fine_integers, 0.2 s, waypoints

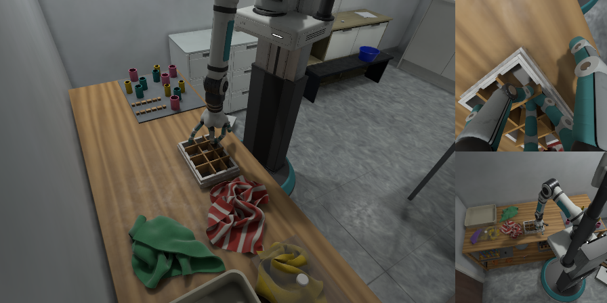R 491 130 62, 2 -1 -100, 28 96 0, 2, tips 0 -7 145, 89 -29 145, 5 8 146, -6 8 147, -89 -29 145. Base. Camera 1054 738 769, -54 -50 -68, -71 70 5
49087,12953,6216,4455,30872,-31,164,0,-722,14529,8884,-2875,14485,544,755,14611,-590,799,14705,-8921,-2875,14476,0,0,0

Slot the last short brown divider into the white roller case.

49120,12958,5717,4452,30867,-29,821,-100,1348,12953,8896,-2870,14477,-755,-1170,12921,529,-510,13685,-8965,-2916,14476,-11,14,0
